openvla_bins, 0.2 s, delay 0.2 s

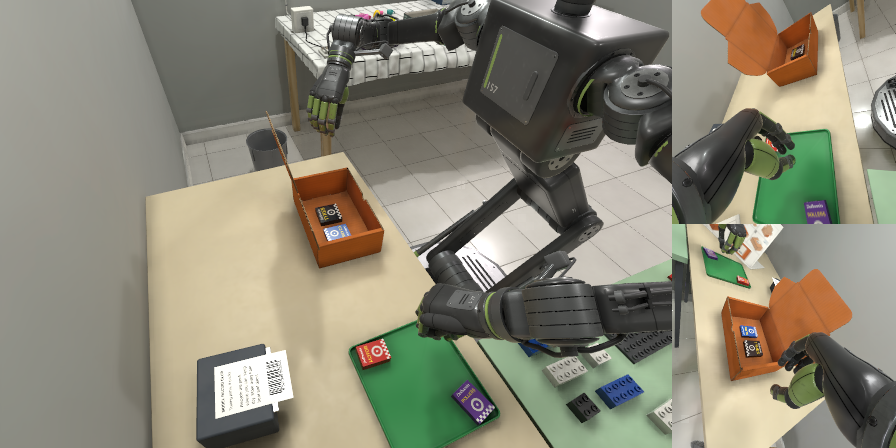R -7 -240 860, -6 77 63, -36 57 -74, 30, tips 15 24 125, 21 69 125, 4 69 126, -12 70 122, -27 72 109. L 173 173 572, 0 69 72, 77 46 -44, 6, tips 15 -33 124, 24 -53 125, 6 -54 126, -10 -40 66, -21 -39 59. Base. Camera 1415, 1 -69 -73

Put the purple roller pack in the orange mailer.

128 128 128 128 128 128 80 128 128 128 128 128 128 128 128 128 128 128 128 128 128 128 137 139 121 128 134 135 175 128 128 128 127 127 128 128 126 128 128 128 128 128 128 128 128 128 128
